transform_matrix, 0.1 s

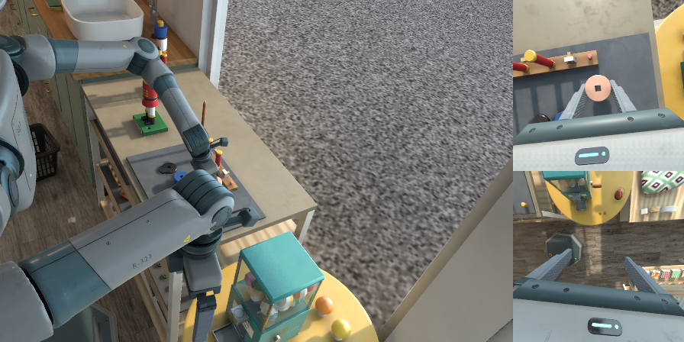R 409 -497 482, 0 0 -100, 0 -100 0, 128. L 666 160 74, 34 7 -94, 20 -98 0, 55. Base. Camera 284 -872 1168, 35 66 -67, 93 -33 16
right matrix: 1.000 0.000 -0.002 0.409 0.000 -1.000 0.003 -0.497 -0.002 -0.003 -1.000 0.482; gripper: 0.128
left matrix: 0.920 0.202 0.337 0.666 0.189 -0.979 0.073 0.160 0.345 -0.003 -0.939 0.074; gripper: 0.055
base: 0.000 0.000 0.000

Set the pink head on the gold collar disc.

right matrix: 1.000 -0.001 -0.001 0.408 -0.001 -1.000 0.001 -0.496 -0.001 -0.001 -1.000 0.482
left matrix: 0.920 0.203 0.336 0.655 0.190 -0.979 0.072 0.199 0.344 -0.002 -0.939 0.115; gripper: 0.045
